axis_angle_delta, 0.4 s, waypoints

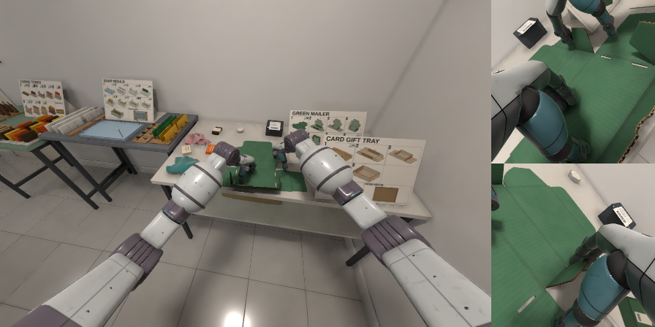R 914 -144 818, 5 -14 -99, 95 32 0, 99, tips 22 -2 153, 30 117 154, 6 118 154. L 806 42 803, 0 -1 -100, -88 47 0, 68, tips 21 -14 153, 30 -102 154, 6 -102 154. Base. Head 4 42. Camera 203 6 1432, 74 5 -67, 7 -100 0

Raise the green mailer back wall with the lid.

right position: -1.5 -0.4 -0.5; rotation: -0.02 0.03 1.00 9.7; thumb: 0.0 0.0 0.0; index: 0.0 0.0 0.0
left position: -0.1 0.1 -2.1; rotation: -0.14 0.85 -0.50 0.9; gripper: 7.6; thumb: -0.1 0.2 0.0; index: 0.0 0.0 0.0; middle: 0.0 -1.1 0.2
base: 0.0 0.0 0.0
